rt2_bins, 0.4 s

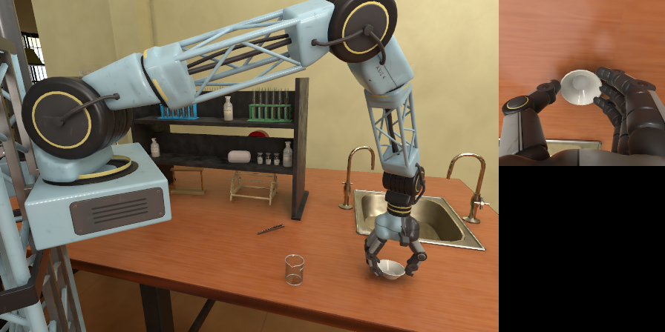R 788 -141 39, 0 0 -100, -71 70 0, 70, tips 0 -50 176, 30 32 178, 0 43 178, -30 35 178. Camera 82 -606 583, 44 85 -29, 89 -46 -2

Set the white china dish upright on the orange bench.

0 128 128 139 128 128 128 103 128 118 128 128 143 128 128 136 128 128 143 128
